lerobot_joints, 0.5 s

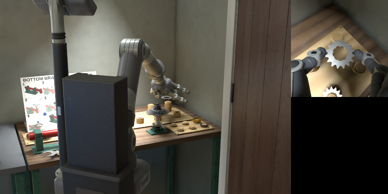R joints -9 30 -3 88 -14 21 96, 844 72 112, 70 1 -71, 4 -100 2, 64, tips 0 -43 176, 30 124 157, 0 44 179, -30 123 159. Torso joints 561. Base. Camera -1137 -600 683, 89 36 -26, 37 -93 -1
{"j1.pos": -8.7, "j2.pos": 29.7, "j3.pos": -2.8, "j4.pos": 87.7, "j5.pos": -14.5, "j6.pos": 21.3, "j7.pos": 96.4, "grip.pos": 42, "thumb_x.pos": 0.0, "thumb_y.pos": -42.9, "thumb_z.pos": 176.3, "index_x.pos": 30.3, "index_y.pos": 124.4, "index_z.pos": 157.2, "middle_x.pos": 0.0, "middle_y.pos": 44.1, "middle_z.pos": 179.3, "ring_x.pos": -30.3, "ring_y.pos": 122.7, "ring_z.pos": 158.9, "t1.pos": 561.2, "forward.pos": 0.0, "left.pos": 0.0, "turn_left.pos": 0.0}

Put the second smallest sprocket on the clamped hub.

{"j1.pos": -19.8, "j2.pos": 11.9, "j3.pos": -13.3, "j4.pos": 109.1, "j5.pos": -24.2, "j6.pos": 19.3, "j7.pos": 111.2, "grip.pos": 32, "thumb_x.pos": 0.0, "thumb_y.pos": -36.2, "thumb_z.pos": 176.1, "index_x.pos": 30.3, "index_y.pos": 124.7, "index_z.pos": 156.9, "middle_x.pos": 0.0, "middle_y.pos": 35.0, "middle_z.pos": 178.2, "ring_x.pos": -30.3, "ring_y.pos": 126.0, "ring_z.pos": 155.6, "t1.pos": 562.0, "forward.pos": 0.0, "left.pos": 0.0, "turn_left.pos": 0.0}
